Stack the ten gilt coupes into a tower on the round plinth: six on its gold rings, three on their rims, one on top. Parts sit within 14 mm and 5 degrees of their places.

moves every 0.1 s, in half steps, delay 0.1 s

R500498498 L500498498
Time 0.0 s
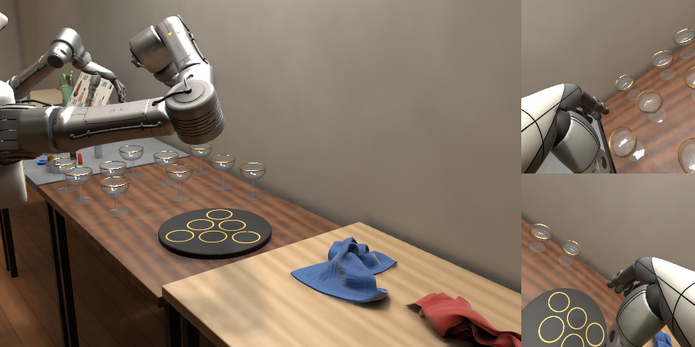C519 R455596629500600500580500559104t509490633i525612635m507613635r489613631e470567537 L372605741500600500419500441104t509510633i525388635m506387635r489387631e279606734

hold
Lr499511501
Lr499545493
Li501500500r500563468
Lr501552444
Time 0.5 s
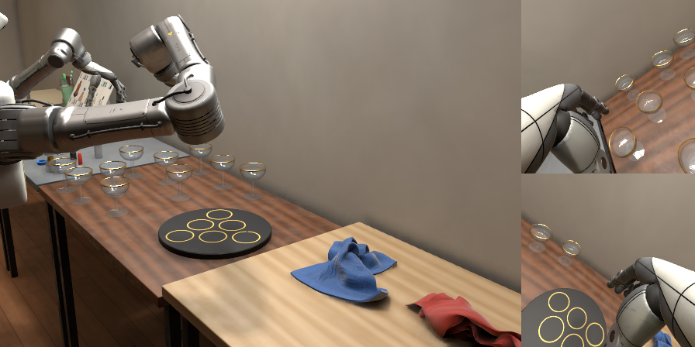C519 R455596629500600500580500559104t509490633i525612635m507613635r489613631e470567537 L372606741500600500419500441104t509510633i525388635m506387635r488406632e279606734

Lr502523451
hold
Lr500499492
hold
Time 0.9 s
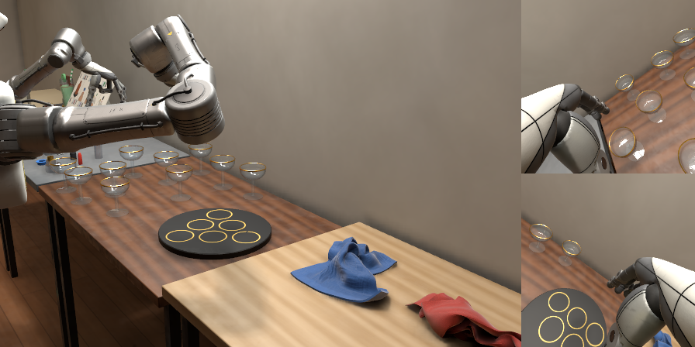C519 R455596629500600500580500559104t509490633i525612635m507613635r489613631e470567537 L372606741500600500419500441104t509510633i526388635m506387635r489457574e279606734

hold
Rr500489501
Rr499455493
Ri501500500r499437468
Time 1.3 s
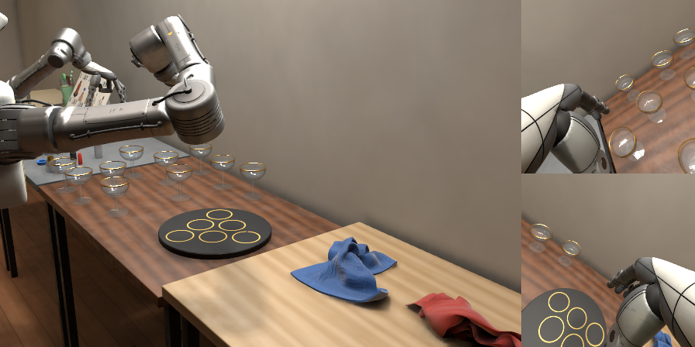C519 R455596629500600500580500559104t509490633i525612635m507613635r489605632e470567537 L372606741500600500419500441104t509510633i526388635m506387635r489456572e279606734

Rr500449443
Rr500478451
Rr501496474
Rr501500493
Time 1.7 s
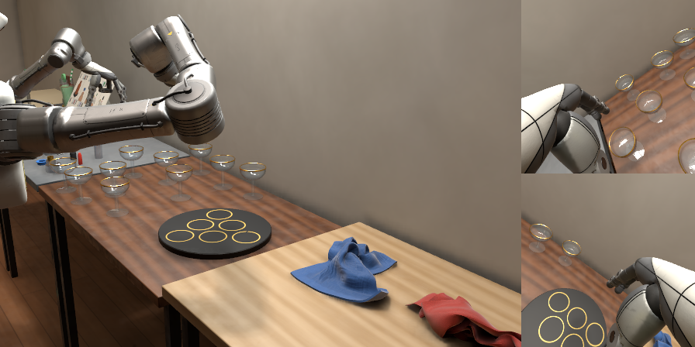C519 R455596629500600500580500559104t509490633i526612635m507613635r488543575e470567537 L372606741500600500419500441104t509510633i526388635m506387635r489456571e279606734

Rr501500498
B498502494
B491507480
B483514461
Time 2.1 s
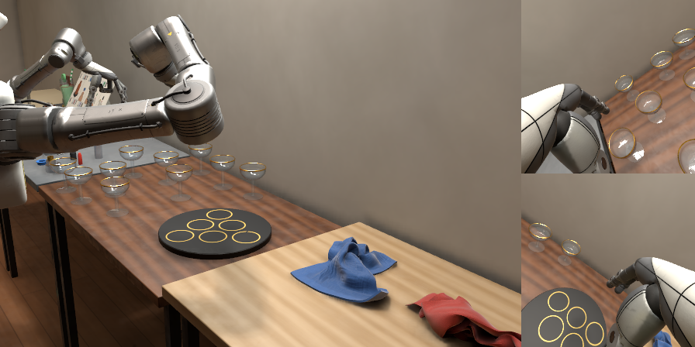C519 R455596627500600500581500558104t509490633i526612635m507613635r489543571e470567536 L373606740500600500419500442104t509510633i526388635m506387635r489456571e279606734

B477520447
B475523440
R496498498 B476522443
B480518453
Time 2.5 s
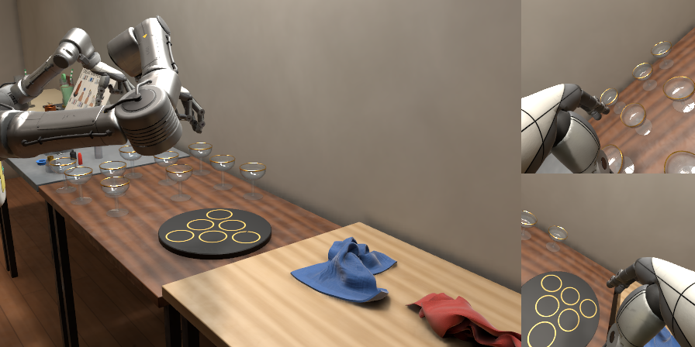C519 R447595608500600500589500546104t509490633i526612635m507613635r489543571e451567518 L383605732500600500411500455104t509510633i526388635m506387635r489456571e289606740

B488511470
L502500498
hold
hold
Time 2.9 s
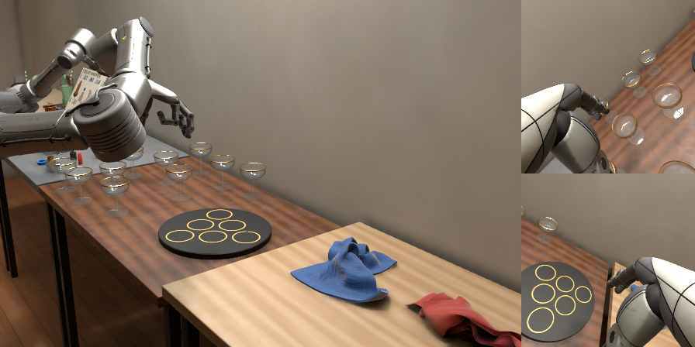C519 R443596600500600500592500539104t509490633i526612635m507613635r489543571e436568507 L388606728500600500408500461104t509510633i526388635m506387635r489456571e297606744

hold
hold
hold
hold
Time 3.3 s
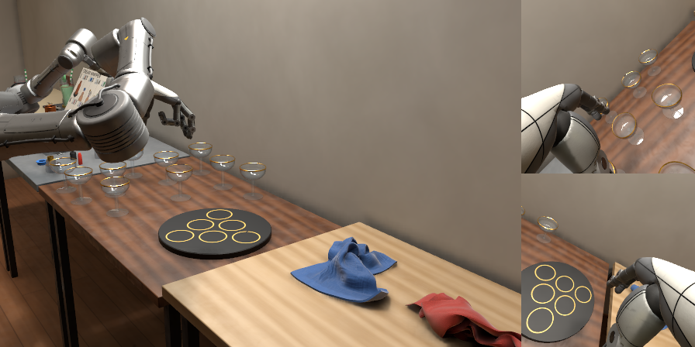C519 R443596600500600500592500539104t509490633i526612635m507613635r489543571e437567507 L388605728500600500408500461104t509510633i526388635m506387635r489456571e296606743

hold
hold
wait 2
R496500498
R490506501502500506500
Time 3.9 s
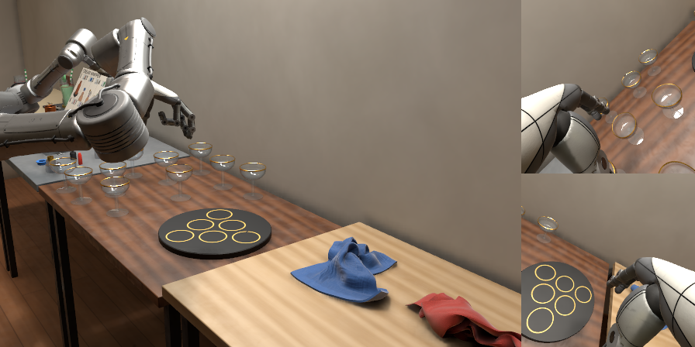C519 R443596600500600500592500539104t509490633i526612635m507613635r489543571e437567507 L388606728500600500408500461104t509510633i526388635m506387635r489456571e296606743

R480514506505498514500
R471520510510498519500e500512498
R457526513512498527500e499514490
R443530515515500537500e499522492
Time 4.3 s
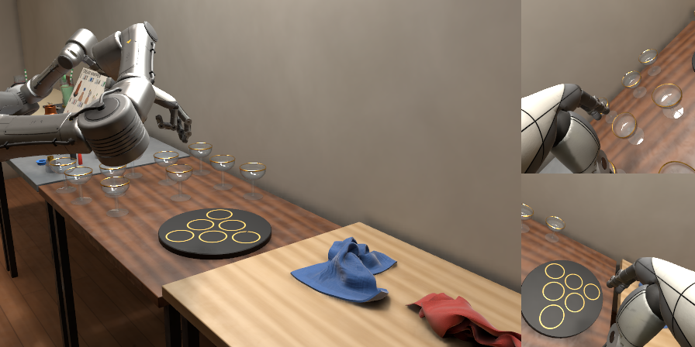C519 R440599601492600503591506540104t509490633i526612635m507613635r489543571e437569507 L388606728500600500408500461104t509510633i526388635m506387635r489456571e296606743

R431532518518500547500e499530488
R422528522521504557500e499536490
R412518523523508564500e497540486
R406508526524514574500e497546482
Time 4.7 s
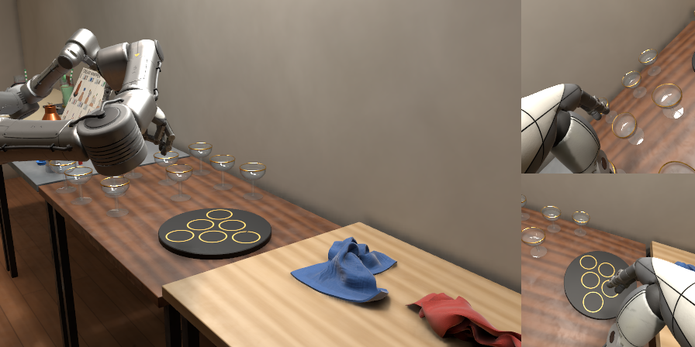C519 R425605606462591515586529541104t509490633i526612635m507613635r489543571e437574505 L388606728500600500408500461104t509510633i526388635m506387635r489456571e296606743

R406492526525518584500e496550478
R414474527524526594500e492552481
R428456528520532605500e488560475
R454442530515540613500e486562479
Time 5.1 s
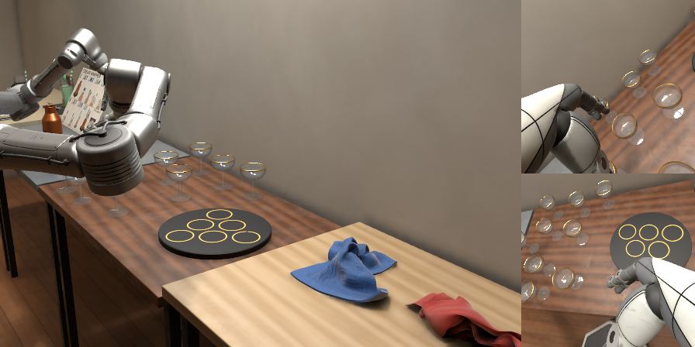C519 R404602613423553536564566540104t509490633i526612635m507613635r489543571e435583501 L388605728500600500408500461104t509510633i526388635m506387635r489456571e296606744

R487432533510546620500e484560477
R513436535504546622500e484554481
R535442539499540616500e489540489
R558442548495544611500e496522500
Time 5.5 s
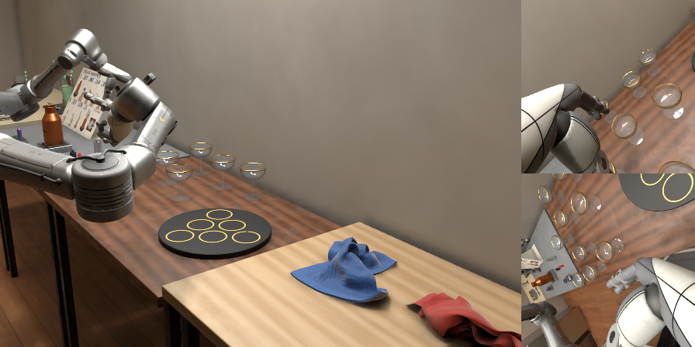C519 R400586621424482562507594534104t509490633i526612635m507613635r489543571e433594497 L388606728500600500408500461104t509510633i526388635m506387635r489456571e296606744

R583434554491554611500e498514500
R604436550487562615500e498508498
R619458539482566622500e498504498
R634476521482566624500
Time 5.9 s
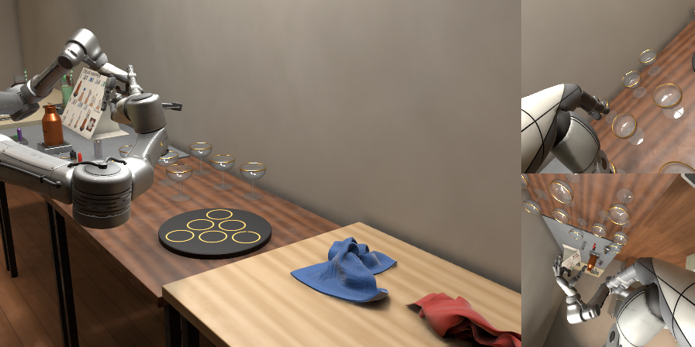C519 R418572633482446582448576539104t509490633i526612635m507613635r489543571e432596497 L388605728500600500408500461104t509510633i526388635m506387635r489456571e296606743

R647474504488566625500
R647474486494566625500
R634486471500564624500
R613504457504564622500
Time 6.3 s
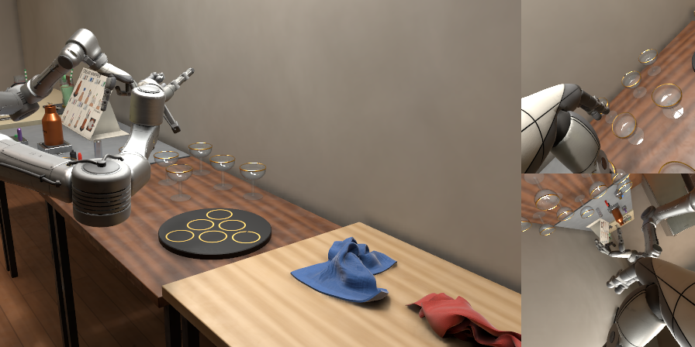C519 R451568635559474577426521564104t509490633i526612635m506613635r489543571e432594497 L388606728500600500408500461104t509510633i526388635m506387635r489456571e296606743

R592518449508562620500e504490506
R572528442511562613500e504486506
R549534440513562607500e507488511
R529538437512562599500
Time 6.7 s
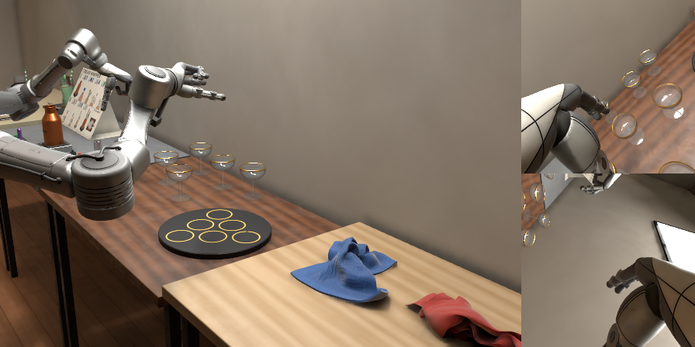C519 R472574624582536545466468588104t509490633i526612635m506613635r489543571e433591497 L388605728500600500408500461104t509510633i526388635m506387635r489456571e296605743

R513538437511562591500
R499536438509560582500e505486508
R489534439506558572500e505492508
R483528441503556564500e505488508
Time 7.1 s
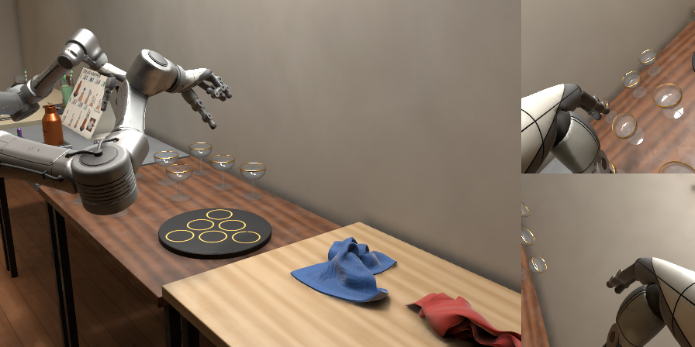C519 R475584611555581520531458585104t509490633i526612635m506613635r489543571e434589498 L388605728500600500408500461104t509510633i526388635m506387635r489456571e296606744

R477524444500552556500e505490508
R476518448500548548500e505488510
R474514452497544538500e505490510
R476508456497540532500e505490510
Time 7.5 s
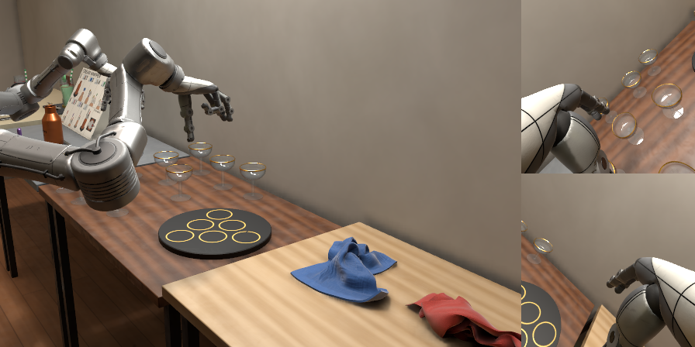C519 R470591599523597507573478565104t509490633i526612635m506613635r489543571e434587499 L388606728500600500408500461104t509510633i526388635m506387635r489456571e296606743

R477506462496534526500e505492510
R481504467496528520500e505494510
R486502475495520514500e505494510
R489500483497514510500
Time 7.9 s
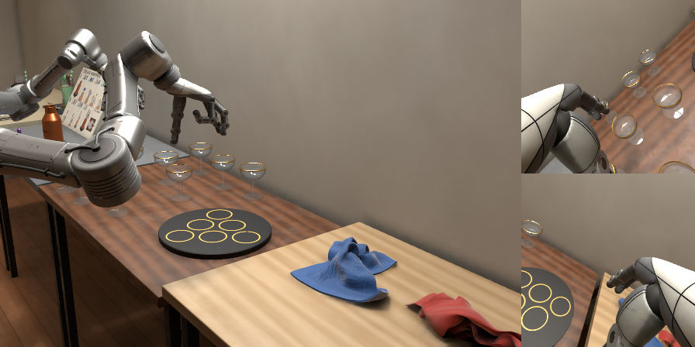C519 R465593591505600502589495545104t509490633i526612635m506613635r489543571e434586499 L388606728500600500408500461104t509510633i526388635m506387635r489456571e296606743

R493498489
R496498494498504502500
hold
hold
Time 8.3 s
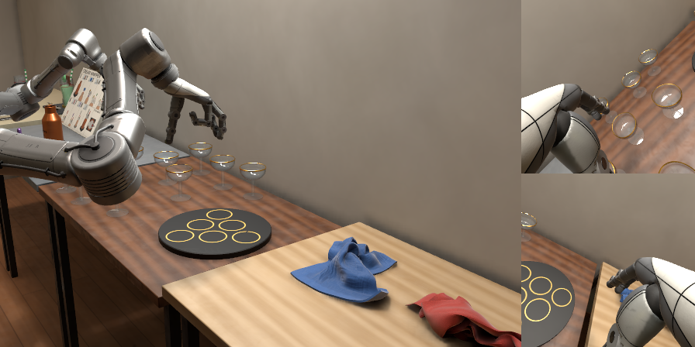C519 R463593589500600500592500539104t509490633i526612635m506613635r489543571e434585500 L388605728500600500408500461104t509510633i526388635m506387635r489456571e296606744

hold
hold
R498498496
R498498494
hold
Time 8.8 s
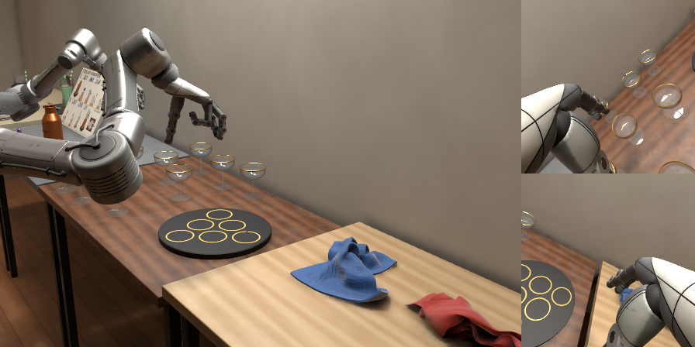C519 R463593589500600500592500539104t509490633i526612635m507613635r489543571e435584500 L388606728500600500408500461104t509510633i526388635m506387635r489456571e296606744

R498498496
hold
R498498498
L498500502t500497501i500502501m500502500
L495508516500502500500t500496501m500501500
L493518537t500491502i500504501m500504500r500500498
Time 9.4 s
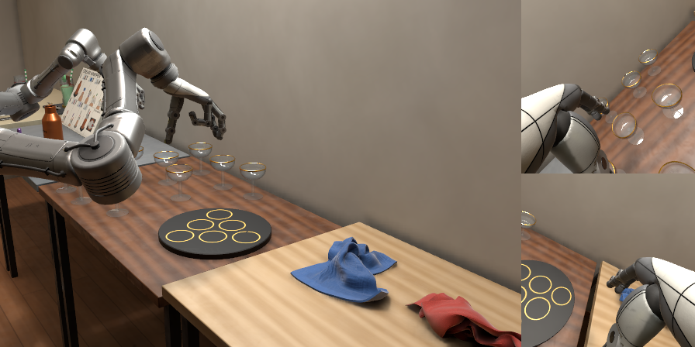C519 R463593588500600500592500539104t509490633i526612635m507613635r489543571e434584499 L388606728500600500408500461104t509510633i526388635m506388635r489456571e296606744

L491530563500506500500t500499500i500501500m500502500r501500500
L489542583502508500500t500496501m500503501r501500500
L487550593502510500500t499504499m501500500r500500501
L487556593502510500500
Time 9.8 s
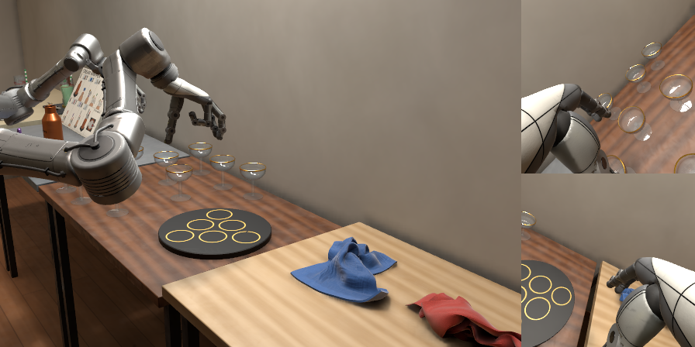C519 R463593588500600500592500539104t509490633i526612635m506613635r489543571e434584499 L387612740500600500406499465095t510504635i525395637m506391636r490456571e290610742

L489566585502512500500
L490578573502512498500
L492588555502510500500m499500500
R498498498 L495592537502508500500
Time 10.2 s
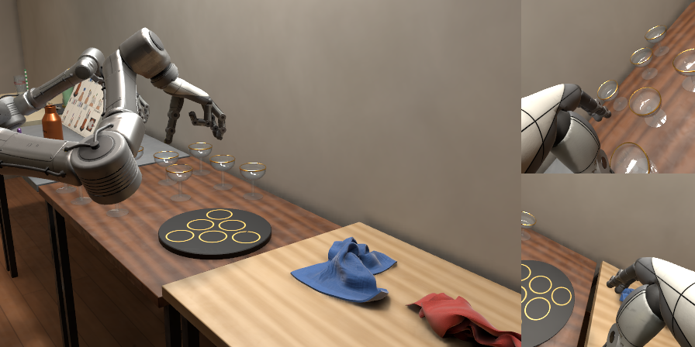C519 R463593589500600500592500539104t509490633i526612635m506613635r489543571e434584499 L385625759500600500404500473098t509507634i525395637m507391635r489456571e284616739

L497580518502506500500
L498558506502504500500
L498530498
hold
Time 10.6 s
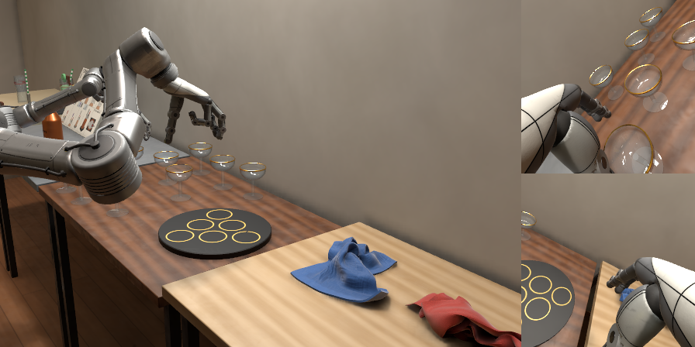C519 R463593589500600500592500539104t509490633i526612635m506613635r489543571e434584500 L385642764500600500403500478098t509507634i525395637m506391635r489456571e282624736

L500498496500500498500
hold
L500500498500500500500
L500510498
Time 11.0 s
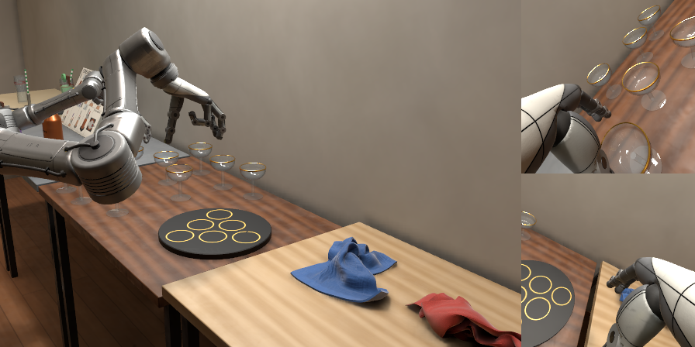C519 R463593589500600500592500539104t509490633i526612635m506613635r489543571e434584500 L385644764500600500402500478098t509507634i525395637m506391635r489456571e282625736

L500524498
L500534498
L500538498t500499500i500494498m500502500
L500530498t501495500i500497498m500505500e505522488
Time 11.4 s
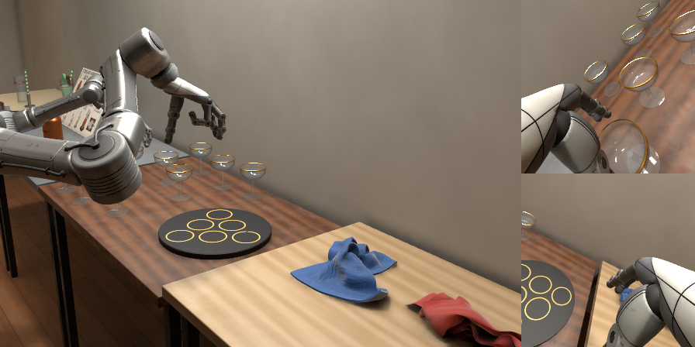C519 R463593589500600500592500539104t509490633i526612635m506613635r489543571e434584500 L385648764500600500402500478098t509507634i525395637m506391635r489456571e281627735

L498518498t501492500i500501498m500508500
Lt502491500i500504498m500510500
Lt502490500i500504498m500511500
L500498498t500502500i501505499m500505500
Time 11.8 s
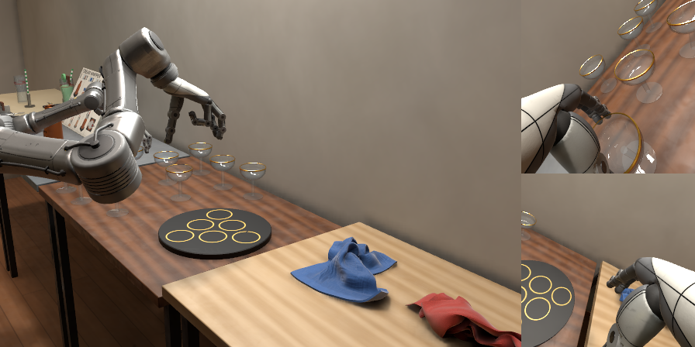C519 R463593589500600500592500539104t509490633i526612635m507613635r489543571e434584499 L385653764500600500402500478085t510500634i525398636m506399635r489456571e281630733

L500498498i501505500m501500500
Li500506500
Lt500497500i500502500m500501500
Lt500489501i499504501m500505500r500500498
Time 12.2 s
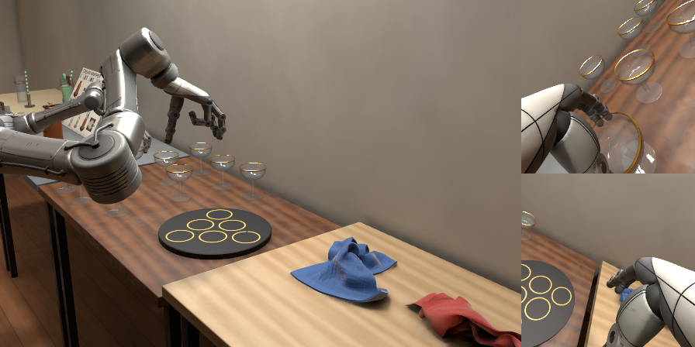C519 R463593589500600500592500539104t509490633i526612635m506613635r489543571e434584499 L385653764500600500402500478082t510502634i526404635m507403635r489456571e282630733

L498494498t501483501i499507501m500508500r500500497
L500482498t500482500i499510500m500508499r500500497
L500462496t500483500i499511500m500509499r500500497
L503432492500504500500t500484500r500500497
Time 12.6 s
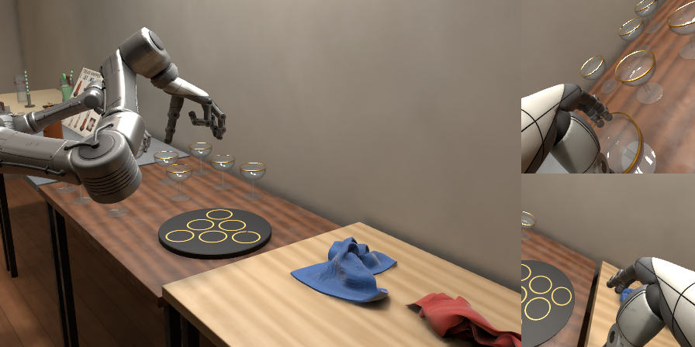C519 R463593589500600500592500539104t509490633i526612635m506613635r489543571e434584499 L385651764500600500402500478077t511497634i526404636m507405635r489456568e282629733

L507408487500508500500t500484500r500500497
L514394477500512500500t500484500r500499497
L523392464500514500500t499484500r500499497
L538402449500514500500t499484500r500499497
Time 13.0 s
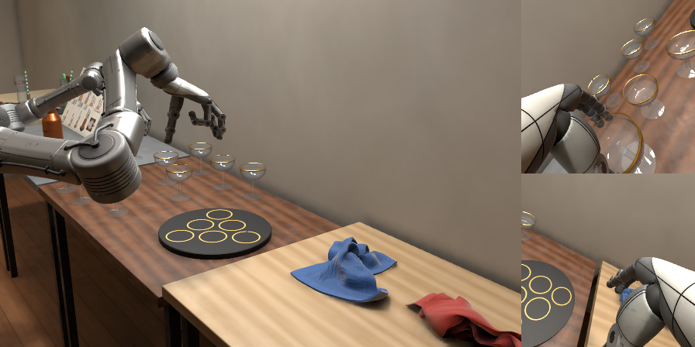C519 R463593589500600500592500539104t509490633i526612635m507613635r489543571e434584499 L387633761500600500401500484077t511498634i526404636m507405635r489456564e285621738

L549418434500516500500t499484501r500499497
L558442421500516498500t499483501
L565462413498516498500t499483500r500499498
L569482408498516500500t499483500r500499499e582510497
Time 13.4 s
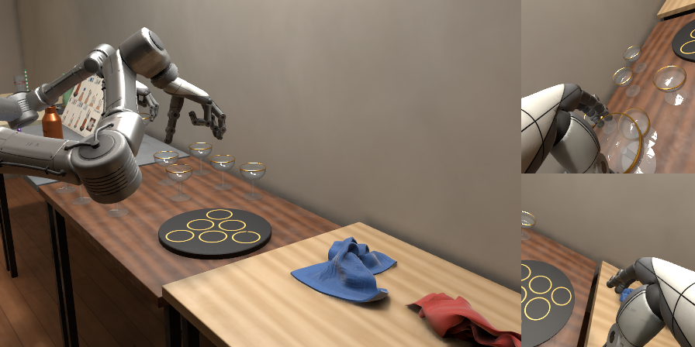C519 R463593589500600500592500539104t509490633i526612635m506613635r489543571e434584499 L398619747500600501400500495077t511498634i526404636m507405635r489454561e296612742

L569494406500518500500t499483500
L569502406500520498500t499483500
L569502406500520498500t499483500i500510500
L569502406500518498500t499483500
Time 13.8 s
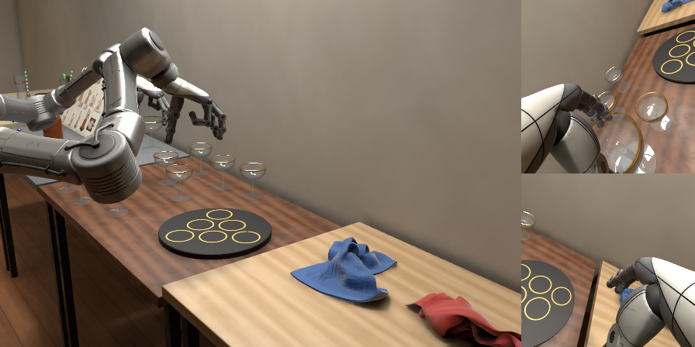C519 R463593589500600500592500539104t509490633i526612635m506613635r489543571e434584499 L413618728500600500400500508077t511498634i526404636m507405635r489454560e312614741

L571504404498518498500t499483500
L571504406498520498500t499483500
L569504406500520500500t499483500
L567502406500520500500t499484500
